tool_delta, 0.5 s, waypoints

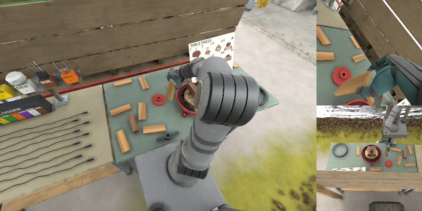R 77 506 502, -4 100 7, -61 -8 79, 28, tips 13 12 104, 13 67 105, 5 38 53. Base. Camera 748, 0 82 57, 100 0 0

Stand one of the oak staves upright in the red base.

R447405491497491496485t501512498i501489499m500500500 B500500500
